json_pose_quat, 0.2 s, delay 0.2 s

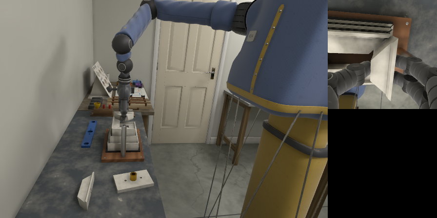R 632 -326 147, -1 -14 -99, -1 -99 14, 28, tips 0 -26 176, 15 24 178, -15 24 178. Camera 671 725 551, -22 -92 -33, -97 20 9
{"arm": {"position": [0.632, -0.326, 0.147], "rotation": [0.069, 0.998, -0.007, -0.005], "gripper": 0.028, "thumb": [0.000, -0.026, 0.176], "index": [0.015, 0.024, 0.178], "middle": [-0.015, 0.024, 0.178]}}

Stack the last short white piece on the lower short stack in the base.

{"arm": {"position": [0.632, -0.324, 0.121], "rotation": [0.069, 0.998, -0.007, -0.004], "gripper": 0.013, "thumb": [0.000, 0.000, 0.165], "index": [0.015, 0.005, 0.171], "middle": [-0.015, 0.004, 0.170]}}
